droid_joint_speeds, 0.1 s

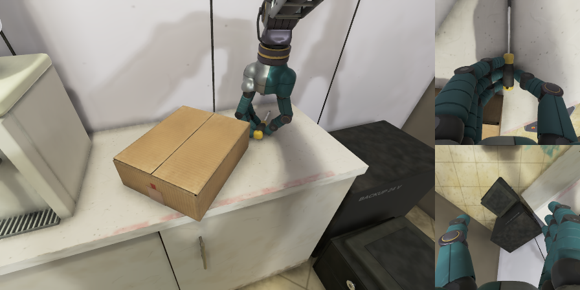R joints -30 52 -12 77 -11 60 -62, 749 82 293, 0 0 -100, 0 100 0, 202, tips 0 -119 232, 37 116 235, 0 116 235, -37 116 235. L joints 23 77 -18 28 -1 61 70, 876 614 33, 8 6 -100, 9 -99 -5, 26, tips 0 30 231, 37 -19 234, 0 -24 234, -37 -20 234. Torso joints 125. Camera 264 452 449, 68 37 -63, 47 -88 -1

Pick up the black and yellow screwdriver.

[0.00, 0.00, 0.00, 0.00, 0.00, 0.00, 0.00, 0.00, 0.000, 0.000, 0.000, 0.000, 0.000, 0.000, 0.000, 0.000, 0.000, 0.000, 0.000, 0.000, -0.12, -0.15, -0.02, 0.14, -0.01, 0.05, 0.07, 0.94, 0.000, 0.000, 0.000, 0.000, 0.000, 0.000, 0.000, 0.000, 0.000, 0.000, 0.000, 0.000, 0.000]
